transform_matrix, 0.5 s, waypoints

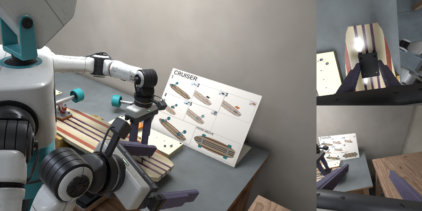R 365 -339 333, 81 41 -43, 36 -91 -19, 128. L 421 90 105, -5 -4 -100, -80 -59 7, 56. Base. Camera 151 -827 748, 30 84 -44, 95 -30 8
right matrix: 0.469 0.362 0.806 0.365 0.006 -0.913 0.407 -0.339 0.883 -0.186 -0.430 0.333; gripper: 0.128
left matrix: 0.592 -0.804 -0.051 0.421 -0.806 -0.591 -0.041 0.090 0.003 0.066 -0.998 0.105; gripper: 0.056
base: 0.000 0.000 0.000

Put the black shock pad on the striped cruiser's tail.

right matrix: 0.468 0.363 0.806 0.365 0.006 -0.913 0.408 -0.339 0.884 -0.186 -0.430 0.333
left matrix: 0.592 -0.804 -0.047 0.427 -0.806 -0.591 -0.049 0.082 0.012 0.067 -0.998 0.096
